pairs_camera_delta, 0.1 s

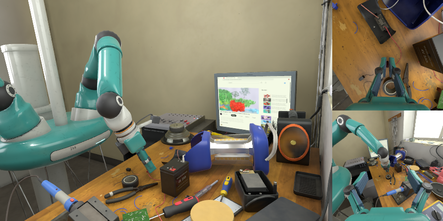R -355 13 429, 86 -12 50, 51 21 -83, 96. L -51 176 671, 44 82 37, 43 17 -89, 6. Camera 1101, -9 -97 -23

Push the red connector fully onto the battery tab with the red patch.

R: position x=-1 y=+0 z=+0 rotation rx=-0.1 ry=+0.0 rz=+0.0 | L: position x=+1 y=-19 z=-8 rotation rx=+0.5 ry=+8.2 rz=+2.4 grip=+1
